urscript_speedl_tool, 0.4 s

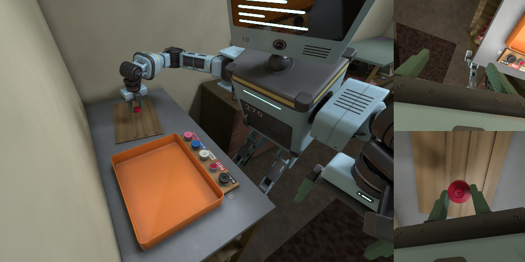R -295 524 784, -11 99 13, 76 0 65, 41. L 253 329 144, 0 100 -1, -62 1 78, 110. Base. Camera 628, 2 65 76, 100 -3 0

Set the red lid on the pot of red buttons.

speedl(in_tool([-0.236, 0.042, -0.037, 0.00, 0.00, 0.10]), a=5) # right
rq_move(186) # right
speedl(in_tool([0.000, 0.000, 0.000, 0.00, 0.00, 0.00]), a=5) # left
rq_move(0) # left
set_base([0.000, 0.000, 0.000])
